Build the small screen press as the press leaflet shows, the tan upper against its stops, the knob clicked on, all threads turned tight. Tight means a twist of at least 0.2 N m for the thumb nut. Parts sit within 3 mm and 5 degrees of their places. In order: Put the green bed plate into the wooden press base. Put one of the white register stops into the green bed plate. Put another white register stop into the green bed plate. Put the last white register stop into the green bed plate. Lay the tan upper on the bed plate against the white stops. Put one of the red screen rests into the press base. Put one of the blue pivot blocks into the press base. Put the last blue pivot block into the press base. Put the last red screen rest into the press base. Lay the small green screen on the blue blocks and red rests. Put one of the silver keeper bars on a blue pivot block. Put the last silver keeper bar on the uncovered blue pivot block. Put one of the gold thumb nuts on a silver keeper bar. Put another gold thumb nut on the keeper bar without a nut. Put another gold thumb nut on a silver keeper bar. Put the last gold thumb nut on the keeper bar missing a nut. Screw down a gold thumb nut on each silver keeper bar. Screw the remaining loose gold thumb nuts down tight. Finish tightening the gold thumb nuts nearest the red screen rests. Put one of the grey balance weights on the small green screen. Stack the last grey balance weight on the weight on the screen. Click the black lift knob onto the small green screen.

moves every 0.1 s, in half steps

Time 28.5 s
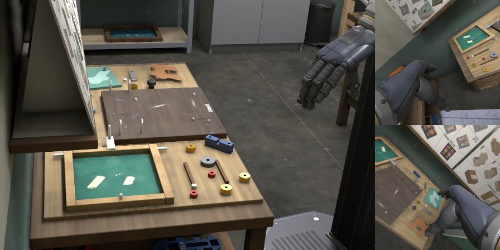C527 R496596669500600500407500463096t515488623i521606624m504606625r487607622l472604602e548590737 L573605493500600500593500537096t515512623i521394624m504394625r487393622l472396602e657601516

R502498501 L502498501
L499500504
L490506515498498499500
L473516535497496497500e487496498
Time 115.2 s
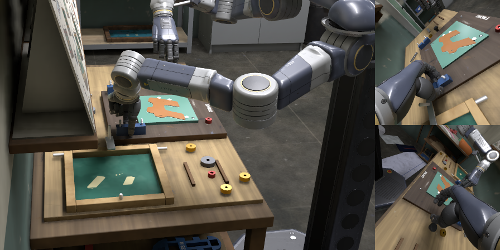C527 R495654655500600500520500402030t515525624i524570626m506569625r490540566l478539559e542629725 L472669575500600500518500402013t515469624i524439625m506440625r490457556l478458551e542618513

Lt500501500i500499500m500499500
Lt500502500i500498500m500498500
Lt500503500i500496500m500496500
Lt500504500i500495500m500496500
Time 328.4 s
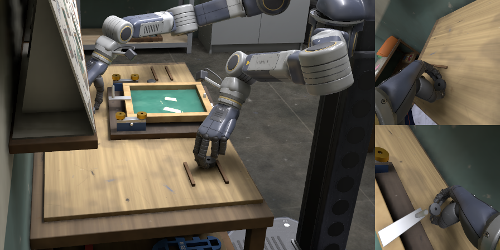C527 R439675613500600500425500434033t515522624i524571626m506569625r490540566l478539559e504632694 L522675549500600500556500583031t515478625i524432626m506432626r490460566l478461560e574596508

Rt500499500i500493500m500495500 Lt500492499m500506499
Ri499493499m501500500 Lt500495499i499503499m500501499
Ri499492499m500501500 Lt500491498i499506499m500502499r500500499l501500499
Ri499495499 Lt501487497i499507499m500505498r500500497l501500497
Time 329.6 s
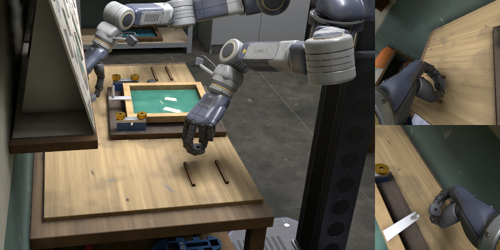C527 R440662613500600500423500436028t515522624i524566626m506566625r490540560l479539555e502626695 L513665550501600500570500572027t515476624i524433626m506433625r490460558l479460553e575592508

R527394499500524500500r500501497l500500498e488448501 L398448521501558502500
R541412498500538500500e489454497 L396446522501560502500t502486497r500499499l500499499e486514502
R558450498500552500500r500501498l500501498 L402446520501558502500e484524501
R562486497500554500500 L414454519501552502500e475512507
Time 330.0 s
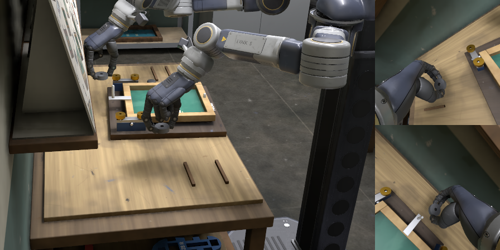C527 R450647612500600500407500463028t515522624i524566626m506566625r490541558l479540552e500617695 L491654554501600500594499535027t515476625i524433626m506433625r490459557l478459552e573594508

R553504495502546499500 L429462514501542502500i499508498r499499499l500499499e476496509
R537512498502534499500r499501499l500501499 L447472511501530502500
R523516500500520500500 L467482509501520502500
R515514500500510500500 L483490507501512502500
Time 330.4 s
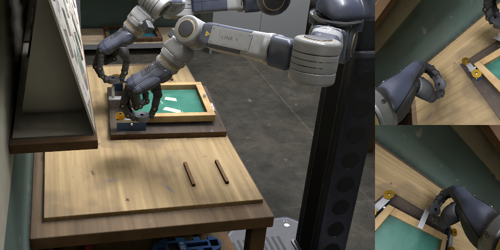C527 R457650612500600500401499485028t515522624i524566626m506566625r490542557l478541551e500618691 L480649556500600500599500515027t515476625i524433626m506433625r490458556l478458551e568593510

R507506502r500502499l500501499
hold
L502498501
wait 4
R503500503 L503498503
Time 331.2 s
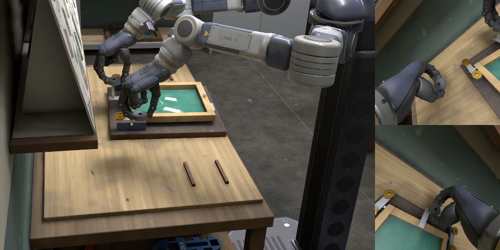C527 R457650612500600500401500486028t515522624i524566626m506566625r490543556l478542551e500618691 L480649556500600500599500514027t515476625i524433626m506433625r490458556l478458551e568594510

hold
hold
L502498501
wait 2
R498504501
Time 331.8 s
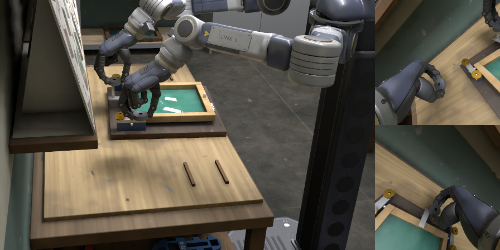C527 R457651612500600500401500486028t515522624i524566626m506566625r490543556l478542551e500618691 L480649556500600500599500514027t515476625i524433626m506433625r490458556l478458551e568594510

R496510499499498498500
R498512499
R501508502
R502504501
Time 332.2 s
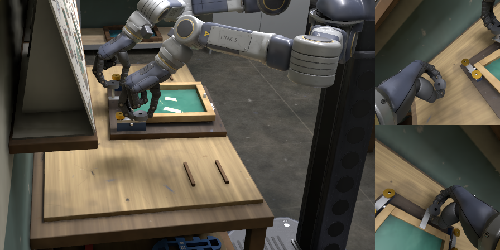C527 R457653611501600500401501485028t515522624i524566626m506566625r490543556l478542551e500620691 L480649556500600500599500514027t515476625i524433626m506433625r490458556l478458551e568594510

hold
hold
hold
R501518504
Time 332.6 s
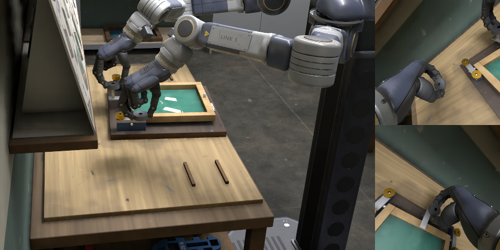C527 R457654611500600500401500485028t515522624i524566626m506566625r490543556l478542551e500620691 L480649556500600500599500514027t515476625i524433626m506433625r490458556l478458551e568594510

R503538503
R502538501
R501524502
R502512501
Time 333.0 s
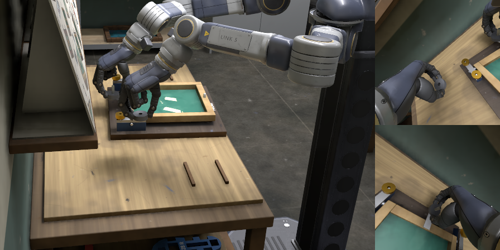C527 R457661611501600500401501485028t515522624i524566626m506566625r490543556l478542551e501624691 L480649556500600500599500514027t515476625i524433626m506433625r490458556l478458551e568594510

hold
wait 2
Rt500506499i500497499m500498499
Rt500501500i500499500m500499500
Rt500498500i500502500m500502500
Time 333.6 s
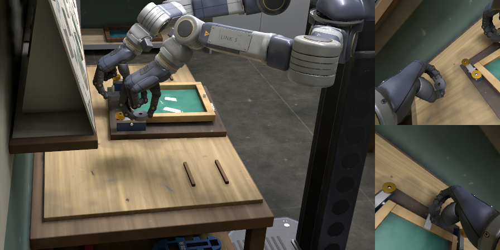C527 R457661611501600500401501485030t515521625i524566626m506566625r490543556l478542551e501624692 L480649556500600500599500514027t515476625i524433626m506433625r490458556l478458551e568594510

Rt500497500i500503500m500503500
Rt500496500i500504500m500504500
Rt500493500i500510500m500509500r500499502l500499501
Rt500497500m500508500r500496504l501497503
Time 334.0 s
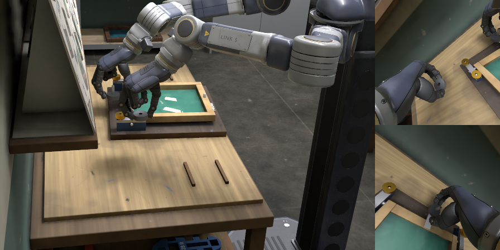C527 R457661611501600500401501485043t515515625i524574626m506573625r490542557l478541551e501624691 L480649556500600500599500514027t515476625i524433626m506433625r490458556l478458551e568594510

Rm500506500r500499505l500499504
Rt500501500r500499503l501499503
Rr500501504l501499506
hold
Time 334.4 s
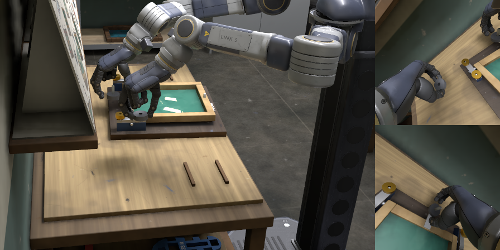C527 R457661611501600500401501485047t515516625i524578626m506577625r490541562l479539557e501624692 L480649556500600500599500514027t515476625i524433626m506433625r490458556l478458551e568594510

Rr500501503
R501488502r500500502
R501470502e494480495
R502454501r500499501e493470496
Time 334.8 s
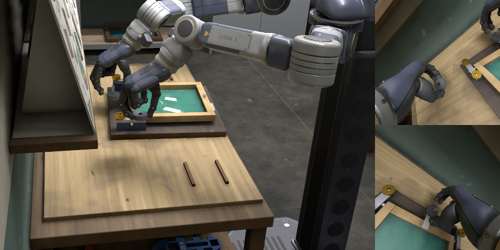C527 R457657611501600500401501485046t515516625i524578626m506577625r490541565l479539559e501622691 L480649556500600500599500514027t515476625i524433626m506433625r490458556l478458551e568594510

R502448501r500499501
R507450508
R512456521500502500500
R524468547500506500500 L503486503
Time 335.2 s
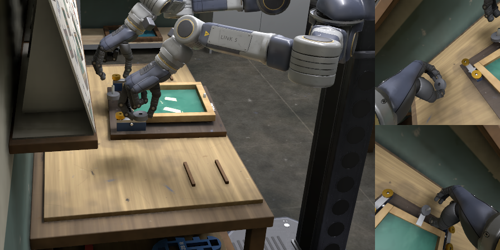C527 R458647614500600500401500486046t515516625i524578626m506577625r490540566l479539559e500617692 L480649556500600500599500514027t515476625i524433626m506433625r490458556l478458551e568594510

R542486580500510500500e515506565 L501468504
R553496603500512500500e525512585 L494462523e476508509
R558500612500514500500e534516590 L481472557e445514524
R558504612499514498500e543520590 L467488587e420500542
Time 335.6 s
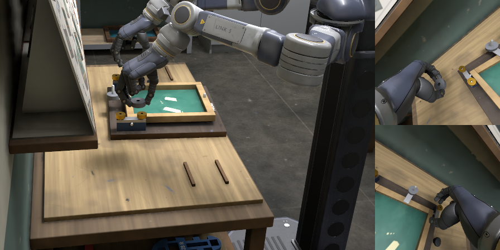C527 R469646636499600500400499495046t515516625i524578626m506577625r490540566l479539559e505620710 L477643564500600500599500514027t515476625i524433626m506433625r490458556l478458551e563594512

R558512612501514498500e552526587 L456494608e403490561
R554530601501512498500e560534578 L454498620e399492575
R544554581502510499500e565544566 L454498622e407494587
R533568555500508500500e560546549 L457500619500498500500e414498592
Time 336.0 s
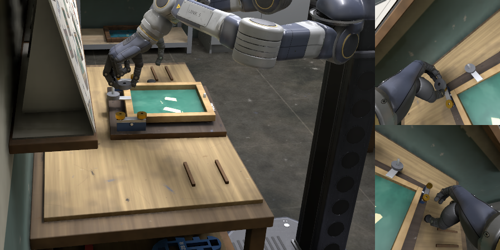C527 R479655657500600500400500504046t515516625i524578626m506577625r490540566l479539559e518627728 L466643590500600500599500514027t515476625i524433626m506433625r490458556l478458551e542592527

R520566532 L460506612e425504595
R511552518502502499500 L465518594e443512583
R509536510 L474530570e460520564
R507520504 L484532544e475520543
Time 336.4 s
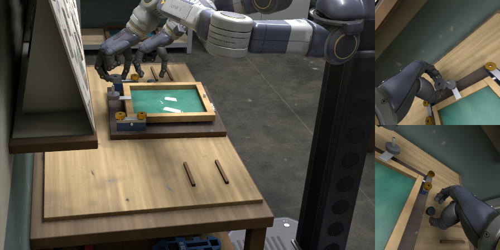C527 R481665661500600500400500506046t515516625i524578626m506577625r490540566l479539559e526634733 L458648609501600500599499515027t515476625i524433626m506433625r490458556l478458551e529594545

L491524526
L497514511
L501504504
hold
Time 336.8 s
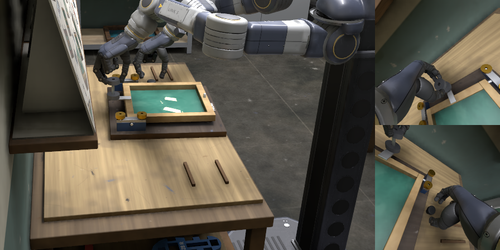C527 R482666661500600500400500506046t515516625i524578626m506577625r490540566l479539559e527634733 L457651612500600500599500515027t515476625i524433626m506433625r490458556l478458551e527596549

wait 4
Lt502487498i499509498m500506498r500499499
R501498498 L503496495
hold
R501498498
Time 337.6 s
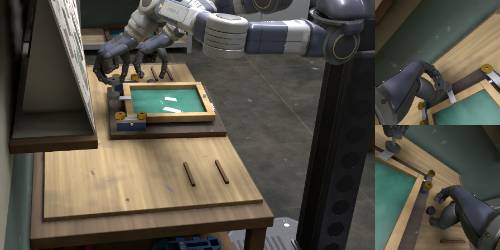C527 R482666660500600500400500506046t515516625i524578626m506577625r490540566l479539559e527634733 L457650611500600500599500515027t515476625i524434626m506434625r490457556l478458551e527596549

hold
hold
R502512499t500503500i500497500m500497500 L501506498501500502500
R503526497500502500500t500505500i499497500m500498500 L501512498
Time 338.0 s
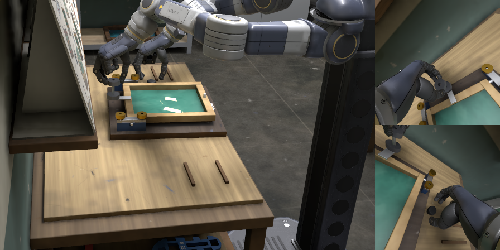C527 R481668660500600500400500506044t515517625i524576626m506576625r490540566l479539559e527635733 L457651611500600500599500515027t515476625i524434626m506434625r490457556l478458551e527597548

R503528497t500503500m500498500 L501514498502500501500
R502520499t500504500i500497500m500498500 L502510499
R502512499498500501500t500499500i500499500m500499500 L502504499
Rt500499500 L502500499
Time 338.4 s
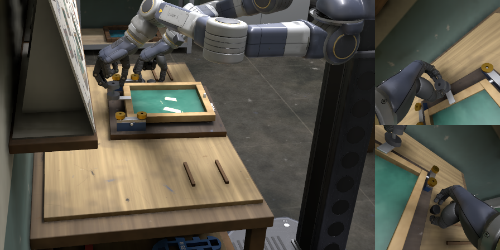C527 R481672660500600499400500506039t515520625i524573626m506574625r490540566l479539559e529638733 L457653611499600501599501515027t515476625i524434626m506434625r490457556l478458551e527598548

hold
R504498499
L501500498
L503510497
R502498499 L504522499
